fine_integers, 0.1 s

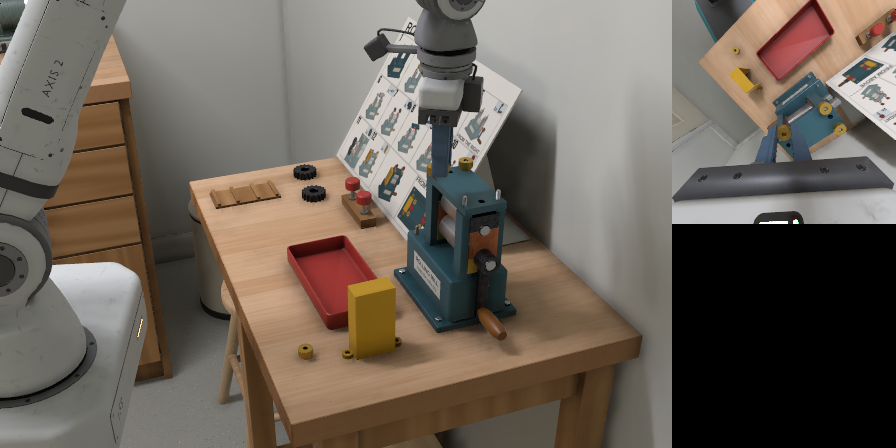R 575 161 1091, -1 0 -100, 31 95 0, 18. Base. Camera 396 -794 1551, 4 87 -49, 100 -6 -3
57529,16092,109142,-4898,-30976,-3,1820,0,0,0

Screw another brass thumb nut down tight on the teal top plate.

59757,14455,109215,-4085,-31092,0,0,21,3,1
